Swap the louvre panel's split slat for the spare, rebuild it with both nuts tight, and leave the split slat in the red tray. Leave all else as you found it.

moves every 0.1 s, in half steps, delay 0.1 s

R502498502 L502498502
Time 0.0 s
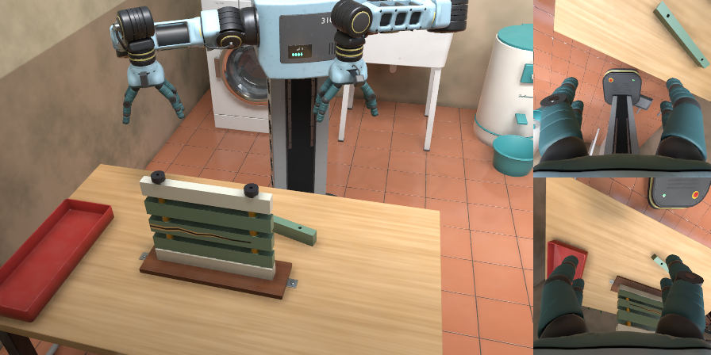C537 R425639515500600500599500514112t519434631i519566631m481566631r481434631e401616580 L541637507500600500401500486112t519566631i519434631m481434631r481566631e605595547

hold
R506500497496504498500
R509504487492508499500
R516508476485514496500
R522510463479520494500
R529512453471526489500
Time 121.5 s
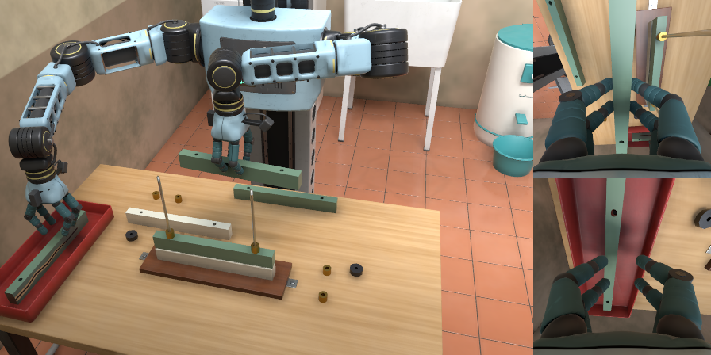C537 R373683468499599488600500496035t518474631i519526631m481526631r481474631e370617551 L473641464500600501467502406016t518516630i519484630m481484631r481516630e549588476

R589500597463414492500 L432420407500488500500
R584502594462410486500 L439442418498492500500
R582504590462408482500 L451462435
R580506588463406476500 L469492459
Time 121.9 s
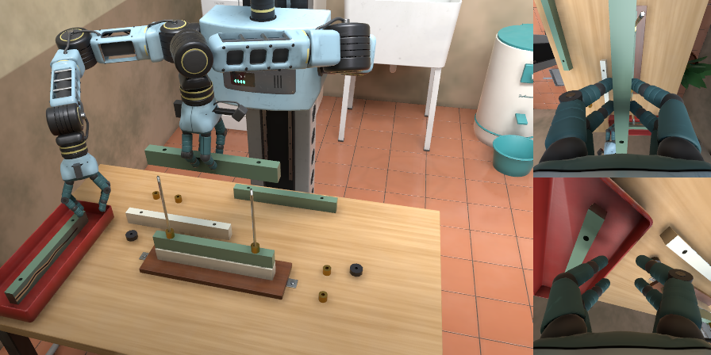C537 R388683484516594469589500546036t518474631i519526631m481526631r481474631e367618575 L462629449501600502472503404016t518516630i519484630m481484631r481516630e531587479

R580508588467408471500 L486514479498498502500
R582508590471410469500 L497520492
R586508591474416469500
R586510593481428470500 L504504500498500500500
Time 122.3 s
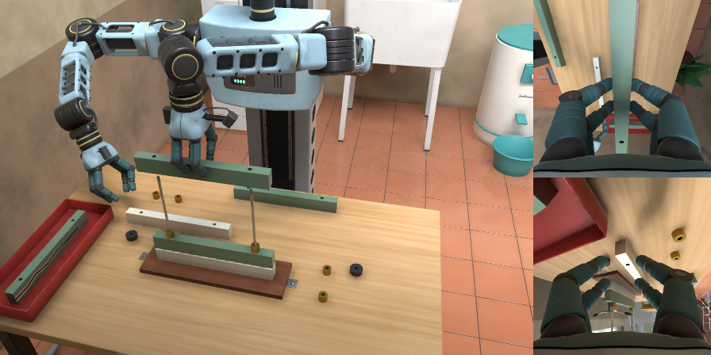C537 R403684499547583470553500585036t518474631i519526631m481526631r481474631e370617589 L460632447500600502473502404016t518516630i519484630m481484631r481516630e528589480

R584510592487442473500
R573508577494462483500e509504527 Le494500501
R557506560497478490500
R534504535
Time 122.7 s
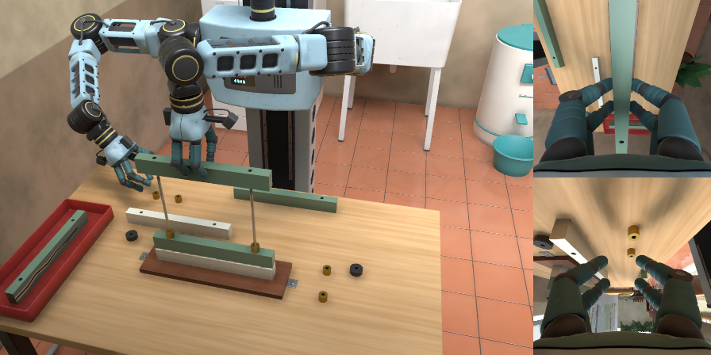C537 R414686512563575480530501595036t518474631i519526631m481526631r481474631e371616593 L460632447500600502473502404016t518516630i519484630m481484631r481516630e528589479

R516502518
R507500505
hold
hold
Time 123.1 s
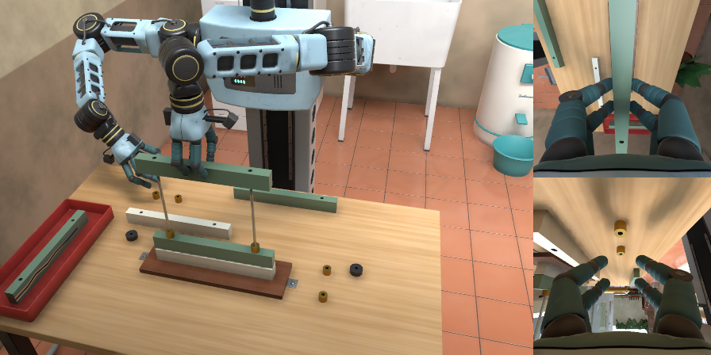C537 R417686515564575481527501596036t518474631i519526631m481526631r481474631e372617596 L460632446500600501473501404016t518516630i519484630m481484631r481516630e528589480

hold
Lt501484493m499529483
R500500502
L504498504
hold
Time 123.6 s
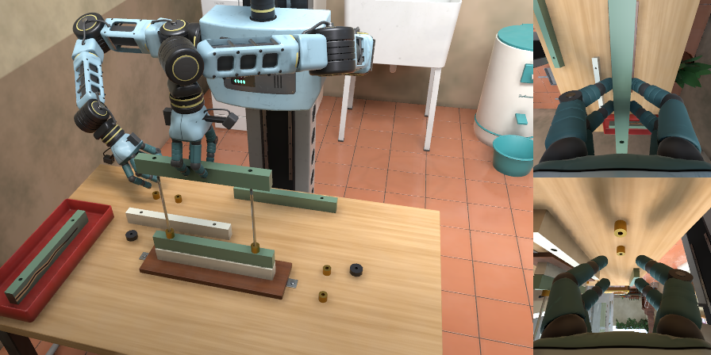C537 R417686515564574481527501596036t518474631i519526631m481526631r481474631e372617595 L460632446500600501473501404016t519516630i519484630m481484630r481516630e528589480

R502500502
L504498502
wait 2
L502502502
L500506502
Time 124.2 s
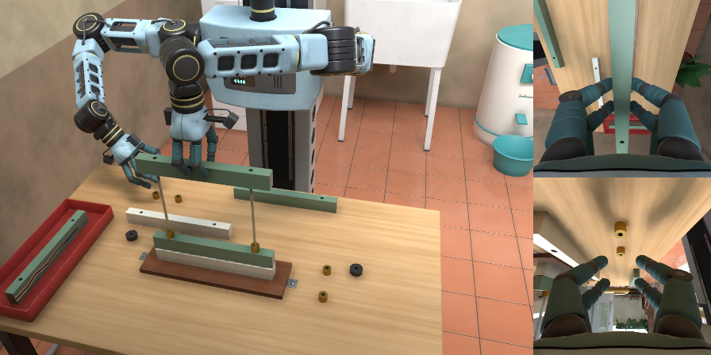C537 R417686515564574481527501596036t518474631i519526631m481526631r481474631e372617595 L460632447500600501473501404016t519516630i519484630m481484630r481516630e528589479

L500510502
L502510502
L502512502
L502512502
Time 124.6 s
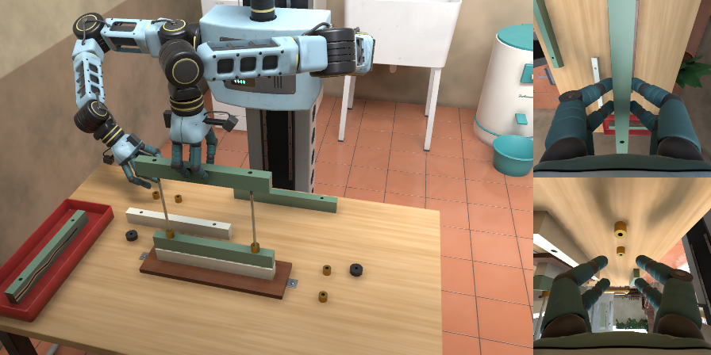C537 R417686515564574481527501596036t518474631i519526631m481526631r481474631e372617595 L460633447500600501473502404016t519516630i519484630m481484630r481516630e528590479

L502510502
L502508502
hold
L504502502
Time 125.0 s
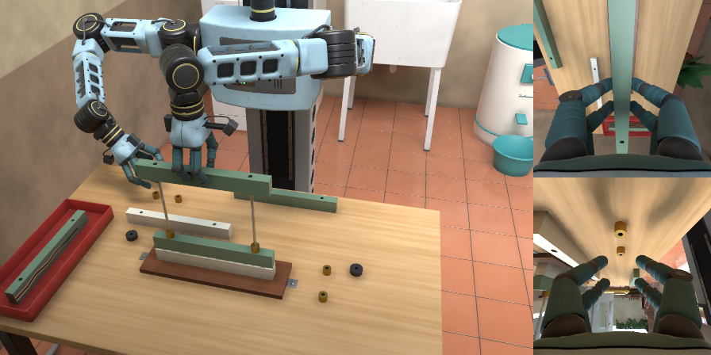C537 R417686515564574481527501596036t518474631i519526631m481526631r481474631e372617595 L460635446500600501473501404016t519516630i519484630m481484630r481516630e528590479

hold
hold
hold
L502516502500502500500
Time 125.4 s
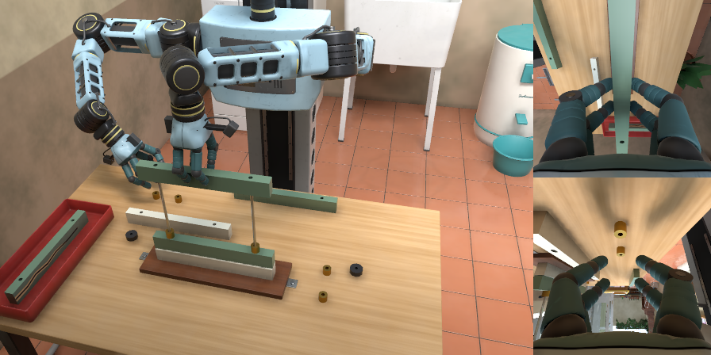C537 R417686515564574481527501596036t518474631i519526631m481526631r481474631e372617595 L460636446500600501473501404016t519516630i519484630m481484630r481516630e529591479

L502536502
L502560502
L502576502
L502584502
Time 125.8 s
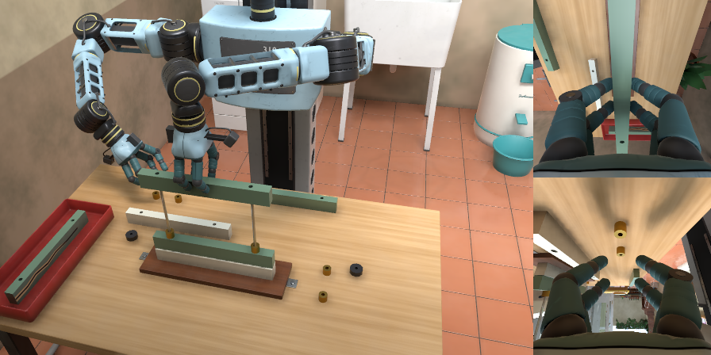C537 R417686515564574481527501596036t518474631i519526631m481526631r481474631e372617595 L460645446501600502472502404016t519516630i519484630m481484630r481516630e530594477

L502590502
L502590502
L502588502
L502582502e499532494
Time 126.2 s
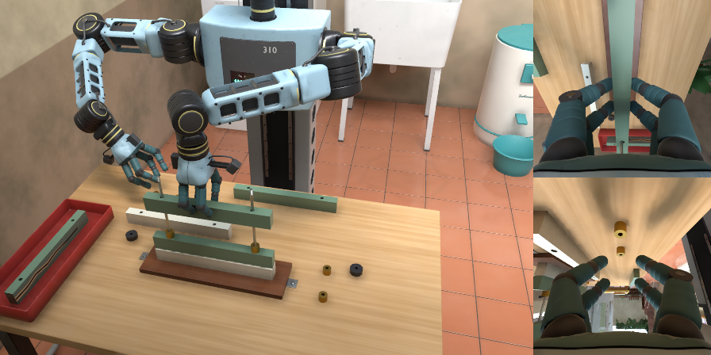C537 R417686515564575481527501596036t518474631i519526631m481526631r481474631e372617595 L460659446501600502472502404016t519516630i519484630m481484630r481516630e530599475

L502574502e498528496
L502556502
L502538502
L502518502
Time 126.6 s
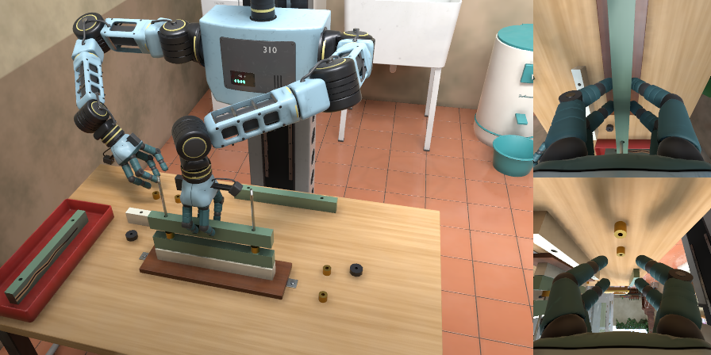C537 R417686515564575481527501596036t518474631i519526631m481526631r481474631e372617595 L460671446501600502472502404016t519516630i519484630m481484630r481516630e530604474

hold
Lt499485494i500528484m500528484r500471484
L504500502
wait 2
L502500502
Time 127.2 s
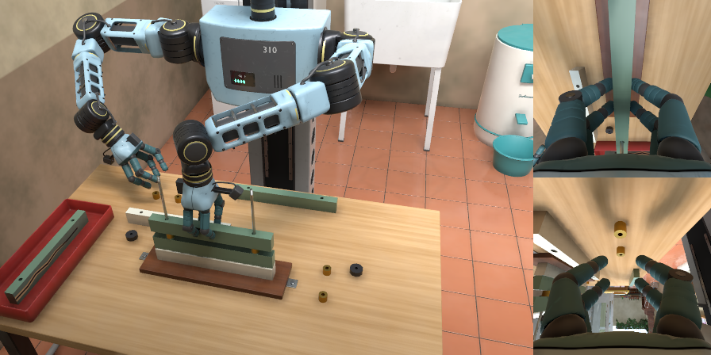C537 R417686515564574481527501596036t518474631i519526631m481526631r481474631e372617595 L460672447500600501472501404016t519516630i519484630m481484630r481516630e530605474

Lt500488495i500522489m500522489r500477489
L502500502500500502500t500496499i500508497m500508497r500492497
Lt500501500i500499500m500499500r500501500
Lt500503500i500497500m500497500r500503500
L502496502t500505500i500495500m500495500r500505500
L502478502t500508500i500492500m500492500r500509500
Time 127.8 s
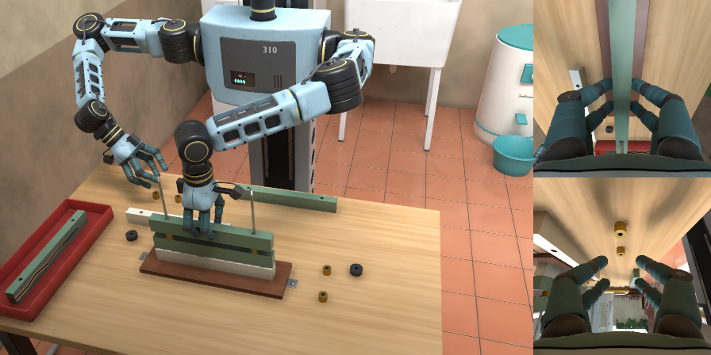C537 R417686515564574481527501596036t518474631i519526631m481526631r481474631e372617595 L460672447500600501472501404020t519518630i519482630m481482631r481518631e530605474

L502452502
L504416500t500505501i500495501r500505501
L508386499501500506500t500502501i500498501
L519362494503500514500
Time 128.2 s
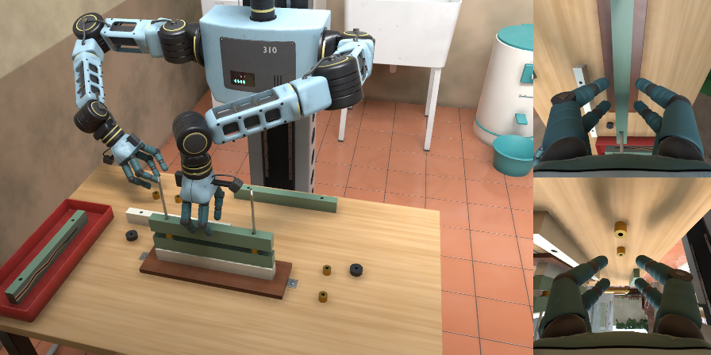C537 R417686515564574481527501596036t518474631i519526631m481526631r481474631e372617595 L460663446499600501472501404035t519526631i519474631m481475631r481526631e532600475

L533352490507500523500
L554360482510500533500
L574380474510500537500
L593418466512500539500
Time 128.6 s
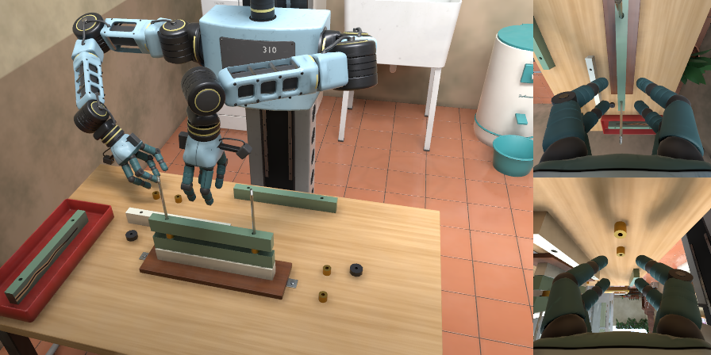C537 R417686515564574481527501596036t518474631i519526631m481526631r481474631e372617595 L464642445488599504472501404036t519526631i519474631m481474631r481526632e540594475

L609454462512500541500
L622498461513498545500
L632534460513498547500
L632568460513498547500e636574530
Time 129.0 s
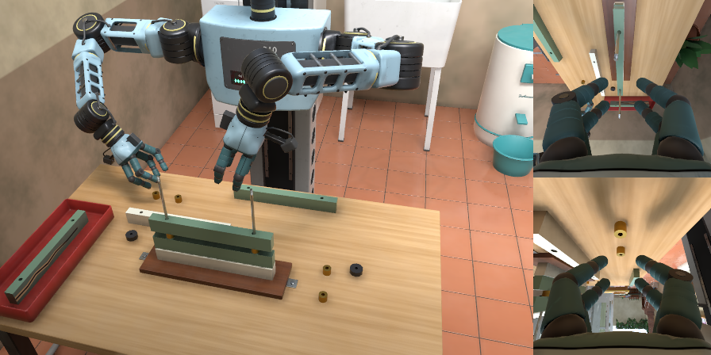C537 R417686515564574481527501596036t518474631i519526631m481526631r481474631e372617595 L480631439464593511472500404036t519526631i519474631m481474631r481526632e563596474

L627594462513500543500
L615614466510500535500
L603628467507500527500
L591638468504498516500
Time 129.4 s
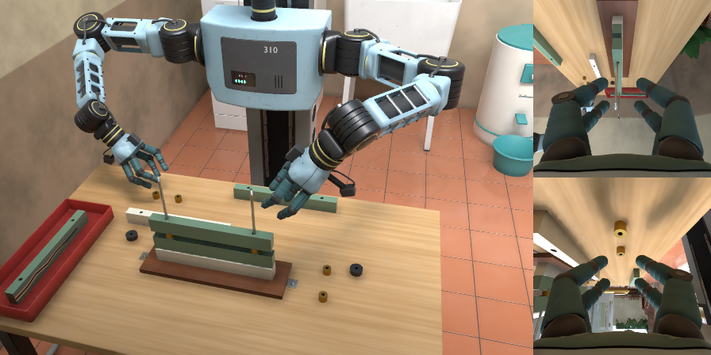C537 R417686515564575481527501596036t518474631i519526631m481526631r481474631e372617595 L501645432441579517473500404036t519526631i519474631m481474631r481526632e584609480

L577646472
L562644475
L546636479500500500500
L528610483
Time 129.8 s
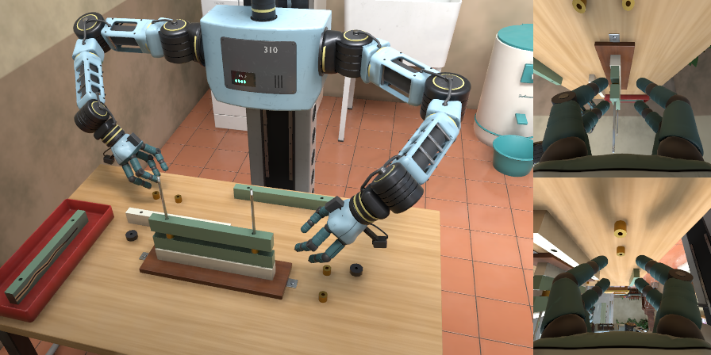C537 R417686515564575481527501596036t518474631i519526631m481526631r481474631e372617595 L515670426435574518473500404036t519526631i519474631m481474631r481526632e589620483

L517580488
L507546493
hold
hold
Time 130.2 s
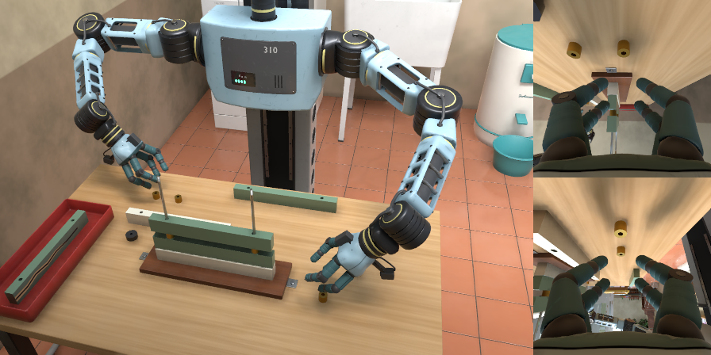C537 R417686515564575481527501596036t518474631i519526631m481526631r481474631e372617595 L519686423435574518473500404036t519526631i519474631m481474631r481526632e585627481

hold
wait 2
L500498502
L498498502
hold
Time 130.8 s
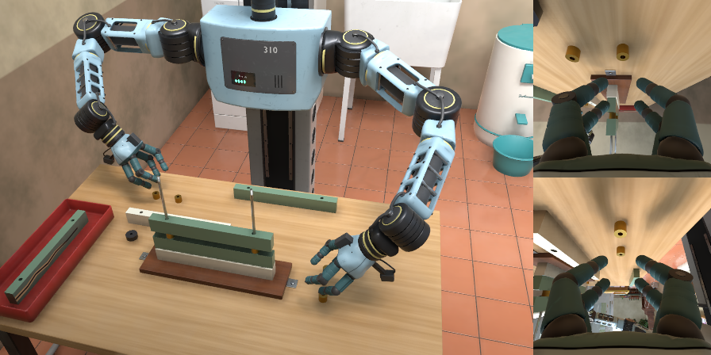C537 R417686515564575481527501596036t518474631i519526631m481526631r481474631e372617595 L519686423435574518473500404036t519526631i519474631m481474631r481526632e585627481

L498498500
hold
hold
hold
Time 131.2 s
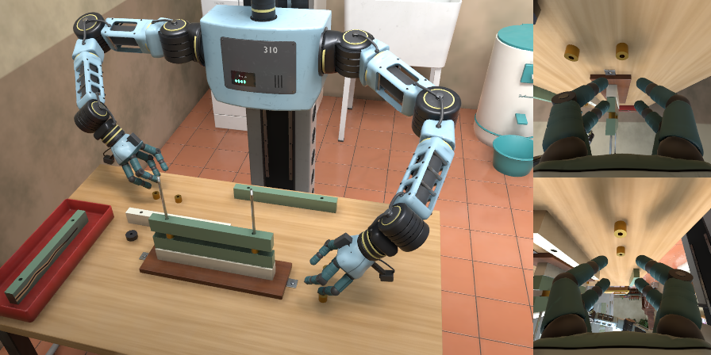C537 R417686515564575481527501596036t518474631i519526631m481526631r481474631e372617595 L519686423435574518473500404036t519526631i519474631m481474631r481526632e585627481

R500514502 L502512502
R500528500 L502528502
R500548500502500500500 L502548504
R498556498 L502556502
R498552500 L502552502
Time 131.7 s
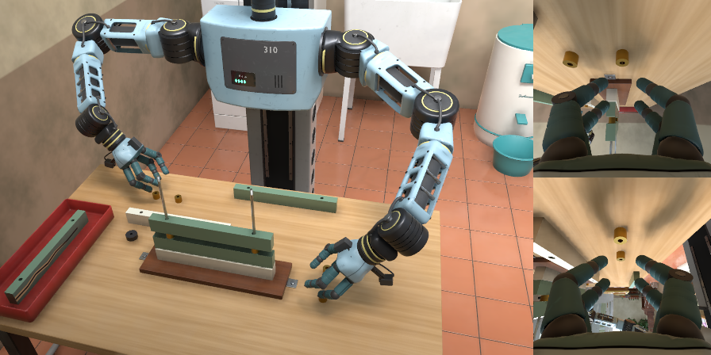C537 R417692514564574482527500596036t518474631i519526631m481526631r481474631e370617592 L519692423435574518473500404036t519526631i519474631m481474631r481526632e583630481

R498540500500500500500 L500540502
hold
L500508502
R500502502
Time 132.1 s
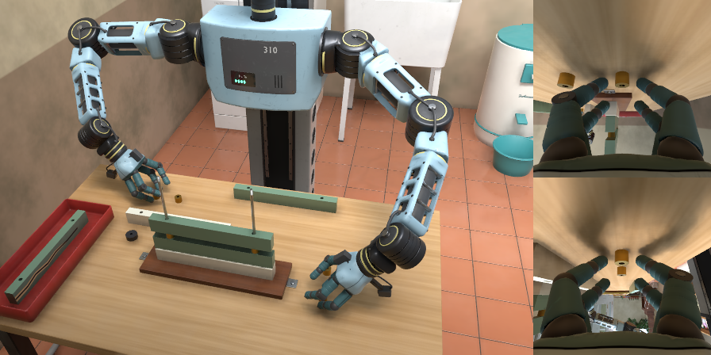C537 R417698514565574482527499596036t518474631i519526631m481526631r481474631e370618589 L519698423435574518473500404036t519526631i519474631m481474631r481526632e582632481

R500500502
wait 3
Rt500511500i500489500m500489500r500511500 L502500502t500488500i500512500m500511501r500487500
R502500500 L502500502500500498500
Rt500511500i500489500m500489500r500511500 Lt500488500i500512500m500511500r500487499
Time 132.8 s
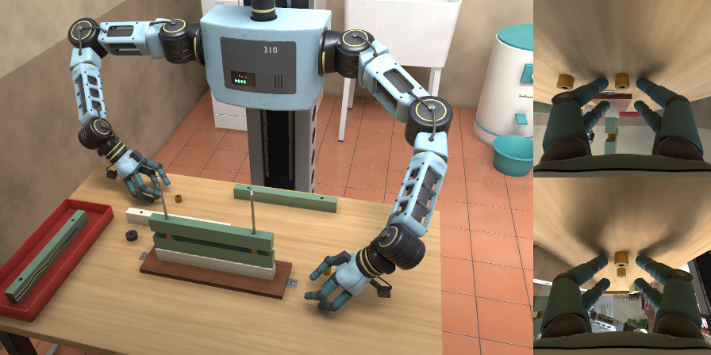C537 R417699514564574482527500596033t518475631i519524631m481525631r481475631e370618589 L519698423435574518473500404033t519524631i519475631m481475631r481525632e582632480

Rt500501500i500497500m500497500r500502500 L500500502i500506500
Rt500504499i500493498m500493498r500506498 Lt500498499i500503499m500503499
Rt500504498i500492497r500506498 Lt500495497i500508496m500506497r500494497
Rt500506498i500491497m500493497r500508497 Lt500493496i500511495m500508496r500492496
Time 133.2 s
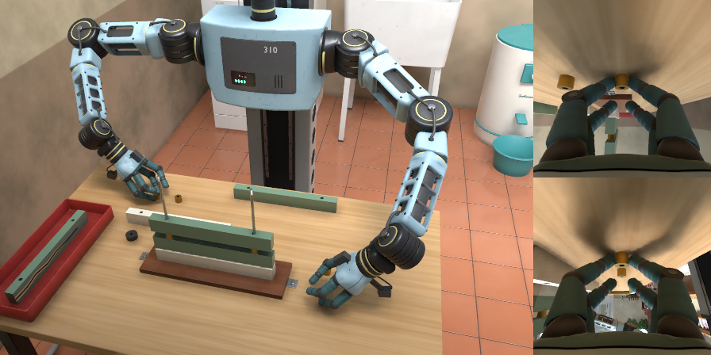C537 R417699514564574482527500596015t518484631i519515631m481514630r481485630e370618589 L519698423436575518473500404015t519515632i519484632m481486631r481512631e582632480

Rt500506498m500495498 Lt500494498i500510496
Lt500493498i500510496m500506498r500495498
R500496502i500492497 L500494502
R500478502i500491497r500501500 L500476502m500502500
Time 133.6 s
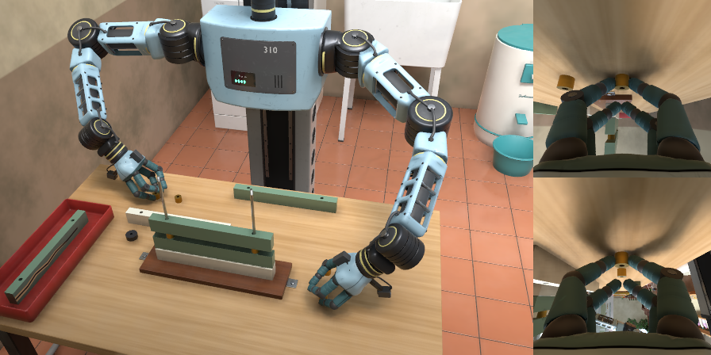C537 R417699514564574482527500596014t518485630i519515631m481509628r481492628e370618589 L519699423436575518473500404014t519514631i519485631m481492628r481506628e582632480

R502456498m500499500r500501500 L498450504t500495498i500509497m500501500r500499500
R506426485t500506498 L487412509t500497499i500506498m500497501r500502501e523456504
R515404468 L474380519i500505499m500497501
R524388441 L455356527r500502501
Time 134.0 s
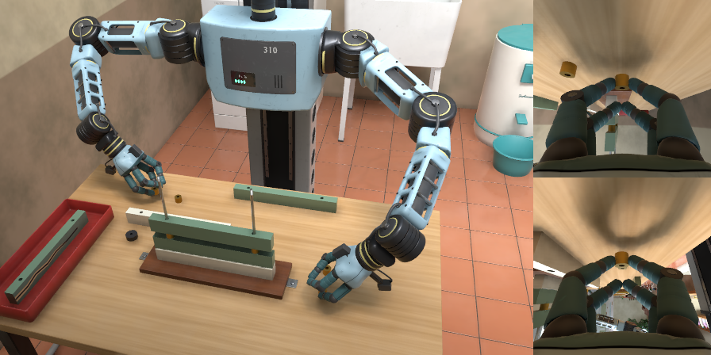C537 R417692513564575482527500596014t518485630i519515631m481508628r481492628e370617591 L518692424436575518473500404014t519515631i519485631m481492628r481507628e584629481

R531380418 L443346532t500496499m500499501
R538378401 L433342535t500495499i500507498m500501500r500499500
R543382393 L430342538i500508497m500502499
R544386389 L426344540t500494498i500509497m500503499r500497499
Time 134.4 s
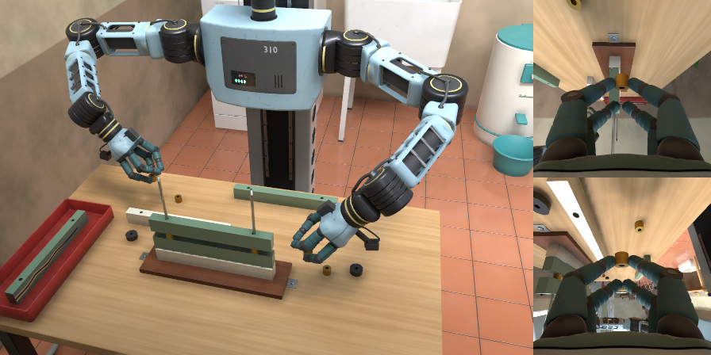C537 R422673501564575482527500596014t518485630i519515631m481508628r481492628e368617584 L509666428436575517474500404014t519515631i519484631m481490629r481508629e588619482

R546386386 L422348543i500511497m500504499r500497499
R546386386e510466372 L416358543t500493497i500511496m500503499e460444480
R546386386 L414374541r500497499e451444479
R544386389 L421410537t500495498i500509497m500501500r500499500
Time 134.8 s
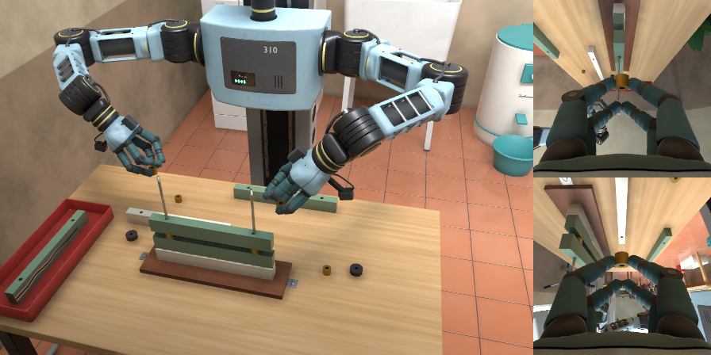C537 R429653481564575483527499596014t518485630i519515631m481508628r481492628e368615563 L496640435436575517474500404013t519514631i519485631m481492629r481506629e584610480

R543388391 L439448529i500508497m500499500r500500499
R540398401 L464494518t500496498i500507497r500501500
R537414412 L483522510t500497499i500505498m500498501r500502501
R529446435 L496528504
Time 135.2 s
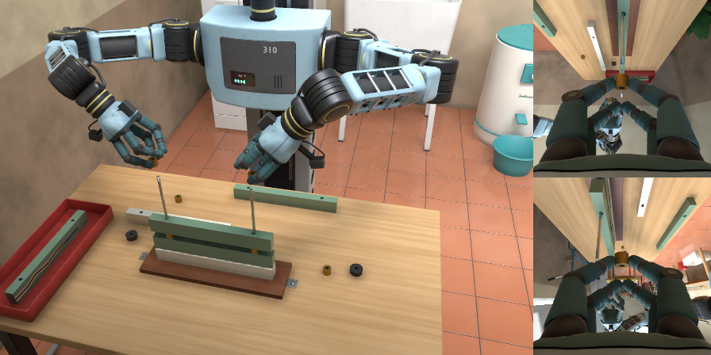C537 R436634462564575483526499596014t518485630i519515631m481508628r481492628e374607542 L484629440436575518473500404014t519514631i519485631m481491629r481507628e578604477

R521480453
R510514477 Lm500499500r500501500
R503534492
R498530500
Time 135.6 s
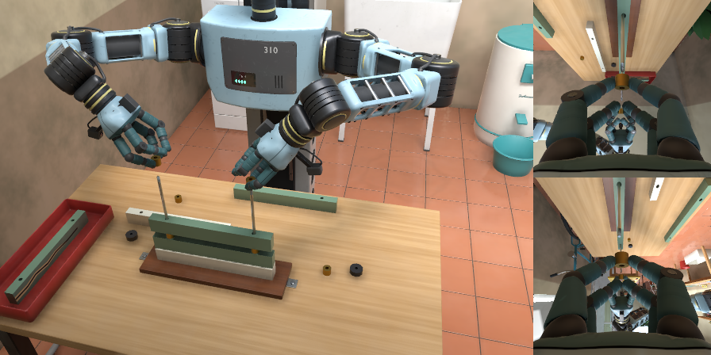C537 R440628452564575483527499596014t518485630i519515631m481508628r481492628e380604533 L484633440436575518473500404014t519515631i519485631m481490630r481508630e578605477

R498518502
hold
hold
hold
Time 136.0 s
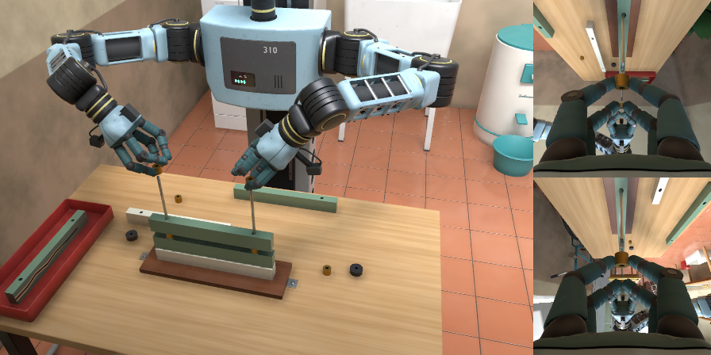C537 R440632452565574482527500596014t518485630i519515631m481508628r481492628e379606533 L484633440436575518473500404014t519515631i519485631m481490629r481509629e578605477

hold
hold
R500498502
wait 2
R498502502 L500502502
R496506504 L500506500500500502500
R496510504 L500510500
R498510502 L502510502
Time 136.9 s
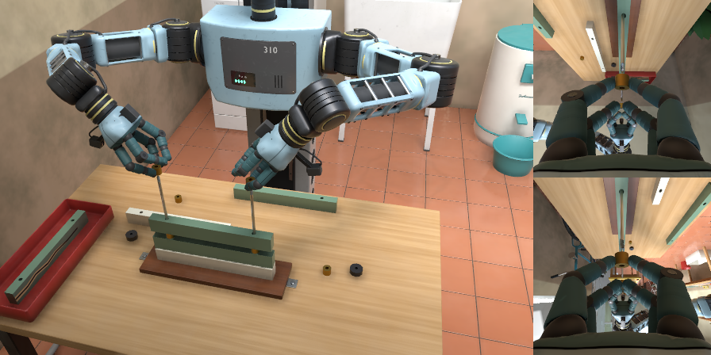C537 R440633452564574482527500596014t518485630i519515631m481508628r481492628e379606534 L484633440435574518473500404014t519515631i519485631m481490629r481509629e578606477

R500510502500498500500 L502510502
R502512502 L502512502
R502512504 L500512502
R502510504 L500510502
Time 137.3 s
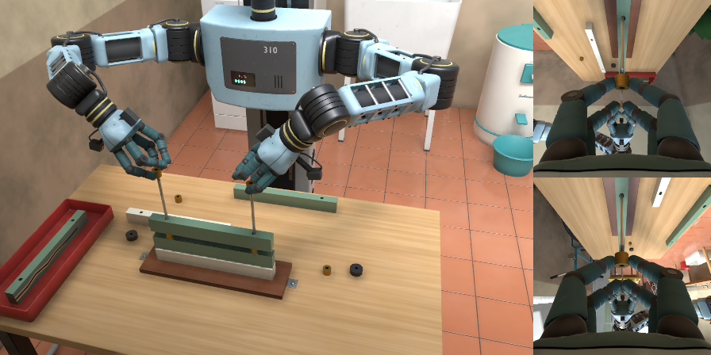C537 R439635452565574483526500596014t518485630i519515631m481508628r481492628e379607533 L484635440435574518473500404014t519515631i519485631m481490629r481509629e579607477

R500506504 L500506504
hold
R500500502
hold
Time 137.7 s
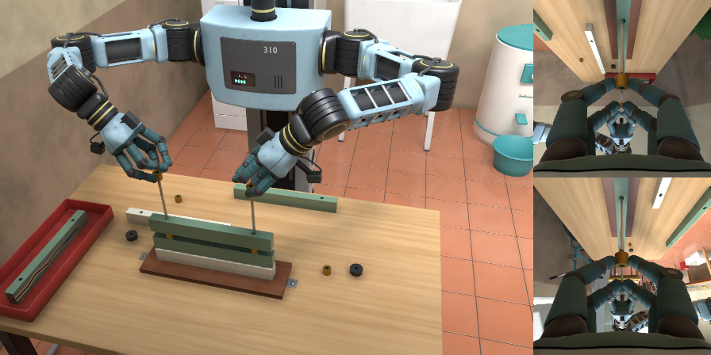C537 R440637452565574483526500597014t518485630i519515631m481508628r481492628e379607534 L484637440435574518473500404014t519515631i519485631m481490629r481509629e579607477

hold
R502500502t500508497i500486495m500495498r500505498 L500516502t500495499i500507498m500502500r500498500
R502504502t500510497i500484494m500493497r500507497 L500534502i500508497m500502499r500498499
R502518502i500484493m500493497r500507497 L500558502
R502536502 L500574502t500495498
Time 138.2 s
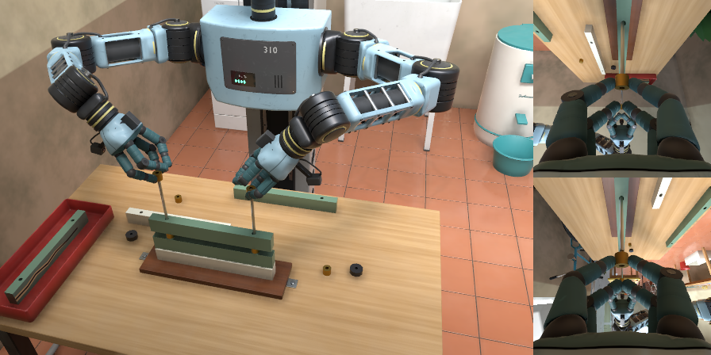C537 R440637452565574483526500597013t518485630i519514631m481506628r481494627e379608533 L484640440435574518473500404014t519515631i519485631m481491629r481507629e579609477

R500556502t500510496e498516500 L502584502
R500572502e498520500 L502586502r500499500
R500582502 L502580502e498526498
R502584504 L502572502
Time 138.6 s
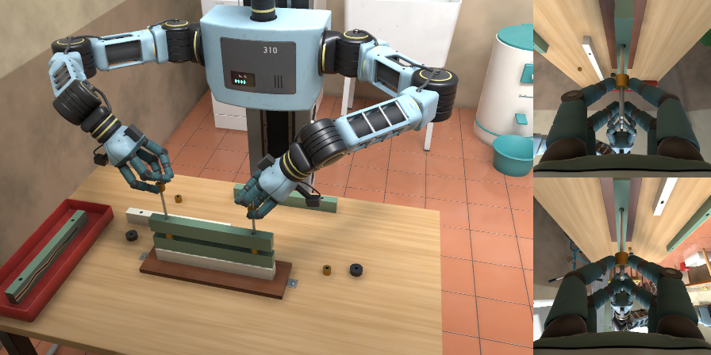C537 R440645452565574483526499597012t518486630i519514631m481506628r481494627e378610534 L484653440435574518473500404014t519515631i519485631m481491629r481507628e580614477

R502580504 L502554502t500494498i500509497m500501499
R500572502 L502538502t500495499i500508498m500501500
R500554502 Lt500495498
R500536502
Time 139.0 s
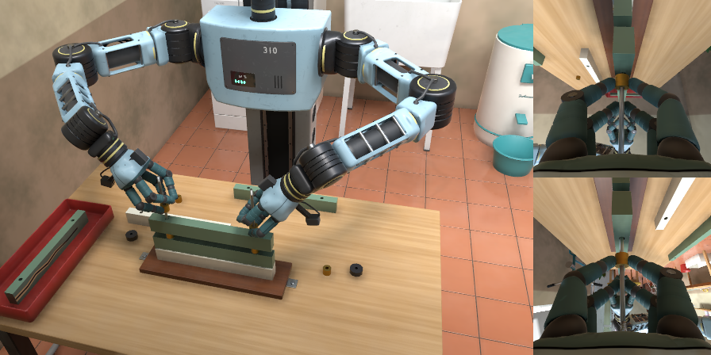C537 R440659452565574483526499597012t518486630i519514630m481506628r481494627e378615534 L484664440435574518473500404014t519515631i519485631m481492628r481507629e580617477

R502518502
L500500502
hold
hold
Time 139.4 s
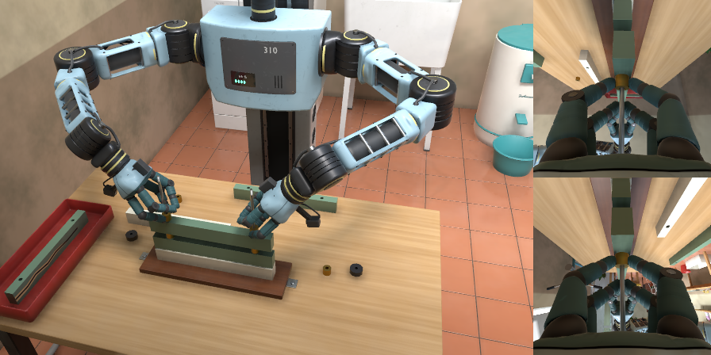C537 R440664452565574483526499597012t518486630i519514630m481506628r481494627e378617534 L484664440435574518473500404014t519514631i519485631m481492629r481507629e580617477

hold
Rt500505499i500492498m500497499r500503499 Lt500498500i500504499
R502498502500500502500t500501500i500499500m500501500r500501500 L500500502500500502500t500500501i500499500m500499500
Rt500498500i500502500m500502500r500498500 Lt500502500i500498500m500498500r500502500
R498496502500500500500t500496500i500504500m500504500r500496500 L504498502500500500500t500504499i500496500m500495500r500505500
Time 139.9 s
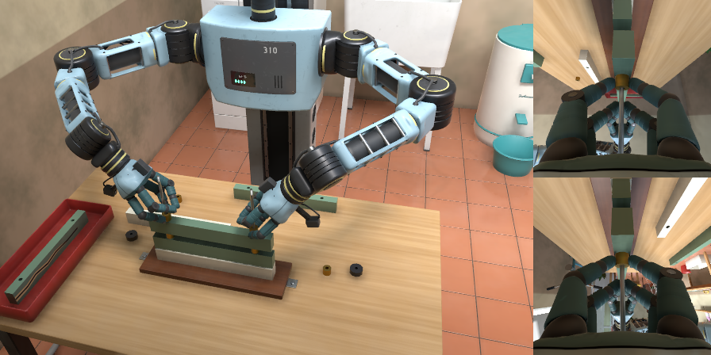C537 R440664452564575483526500596014t518485631i519515631m481507628r481493628e378617534 L484664440435574518473500404015t519515632i519484631m481491629r481507629e580617477

R483488508500500498500t500489500i500510500m500513502r500487502 L518490498t500511499i500490499m500488501r500515501
R461478514t500488500i500511500m500515502r500485502 L537480492m500486502r500516502
R434466523t500493500i500508500m500514502r500486502 L557472488i500493500m500488502r500514502
R421458529500500500500m500509502r500490502 L571472486t500502500m500492501
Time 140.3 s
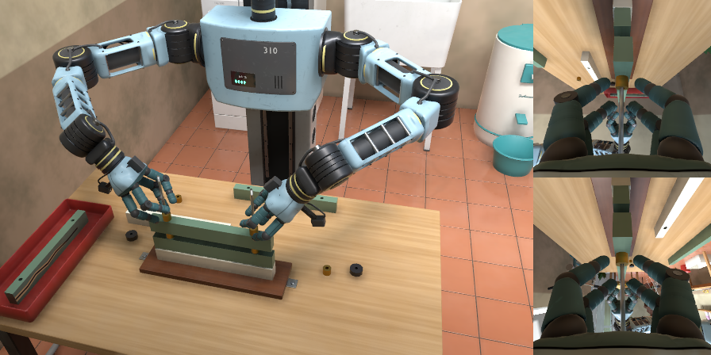C537 R436662453565574483526499596033t518475631i519524631m481519630r481482629e377616535 L487663439435574518473500404033t519525631i519476631m481480630r481519630e581617478

R428462538500500502500i500501500 L584494493
R453472545502500504500m500503501 L595526502r500503500
R494490557503500508500 L602566511
R537508564503500512500r500499500 L607594519500502498500m500499500
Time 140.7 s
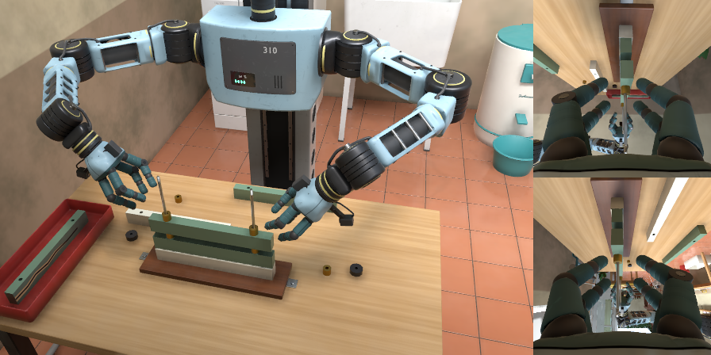C537 R424656460564575483527499596036t518474631i519526631m481525631r481475631e373615543 L502663438435574518473500404036t519526631i519474631m481475631r481525631e589617483

R580528572506498519500r500499500 L601604521
R611540577509498527500 L591600520
R631546576510498535500e516474462 L570582517
R639550576510500539500 L552560513
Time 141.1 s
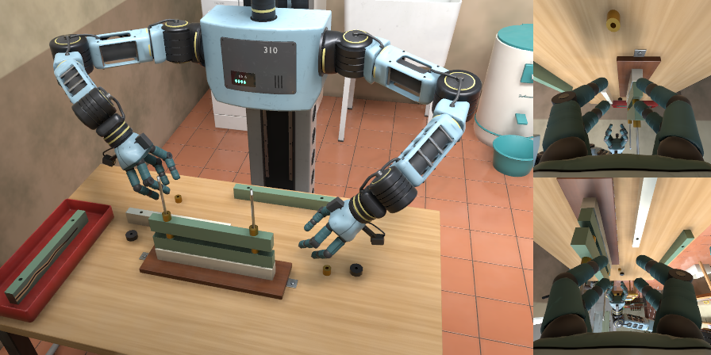C537 R438661472554583486527499596036t518474631i519526631m481525631r481474631e371613548 L518680441435574518473500404036t519526631i519474631m481474631r481526631e598622490

R642548571511500543500 L529532507
R642548569513500545500 L513514505
R642548569513500545500
R644546569511500543500
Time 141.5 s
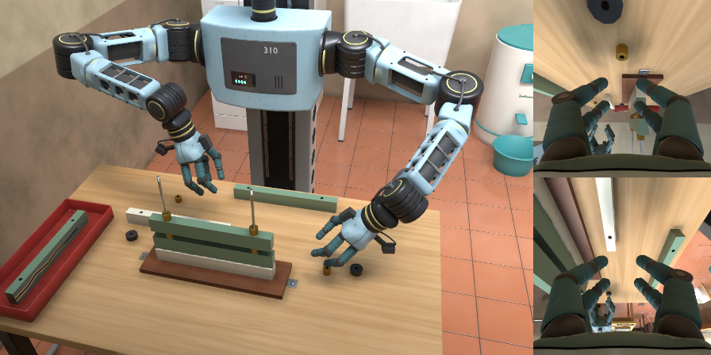C537 R462670484530595492526500596036t518474631i519526631m481526631r481474631e380607533 L524686442436574518473500404036t519526631i519474631m481474631r481526631e600624493

R646546569510500539500
R646546571508500533500
R642546567507500527500
R629544563506500519500
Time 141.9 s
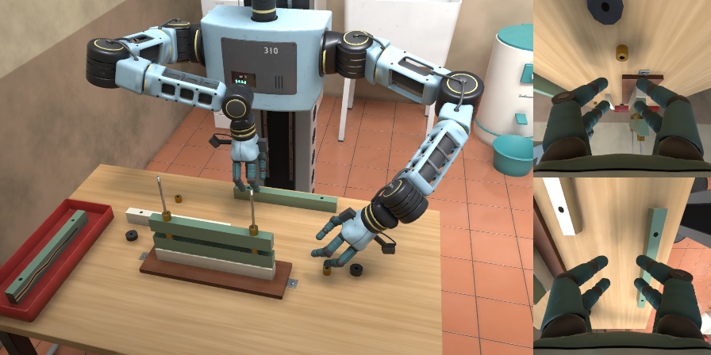C537 R487679495507600498526500596036t518474631i519526631m481526631r481474631e406603510 L524686442436574518473500404036t519526631i519474631m481474631r481526631e600624493

R604534551
R575526538502500504500
R543514522
hold
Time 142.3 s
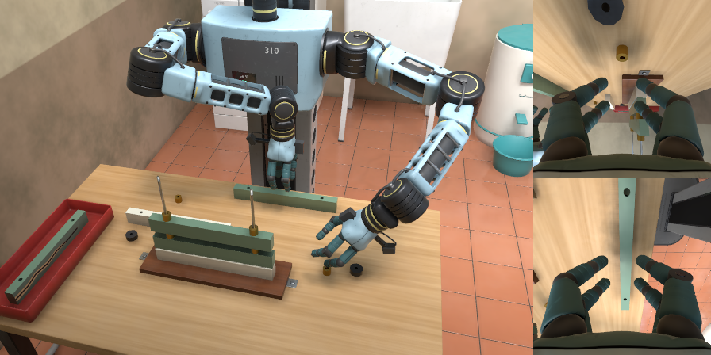C537 R504685503499600500526500596036t518474631i519526631m481526631r481474631e430606503 L524686442436574518473500404036t519526631i519474631m481474631r481526631e600624493

hold
hold
hold
hold
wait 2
